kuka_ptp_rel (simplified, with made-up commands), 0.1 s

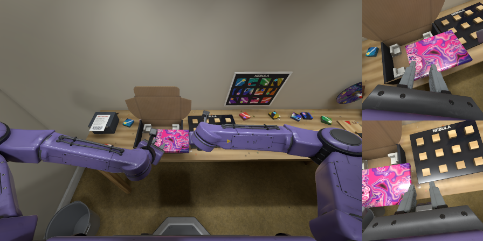R joints 81 39 86 124 18 101 55, 471 -77 136, 50 0 -87, 1 -100 1, 33. L joints 101 47 56 139 0 81 57, 447 103 129, 72 -15 -68, -44 -86 -27, 34. Torso joints 767. Base. Head 0 50. Camera 127 1 679, 64 0 -77, 0 -100 0

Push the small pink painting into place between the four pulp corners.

R: PTP_REL {A1 -0.12, A2 -0.05, A3 -0.11, A4 -0.14, A5 -0.09, A6 -0.17, A7 0.08}
L: PTP_REL {A1 -0.05, A2 1.75, A3 1.71, A4 -1.66, A5 6.11, A6 0.37, A7 1.28}
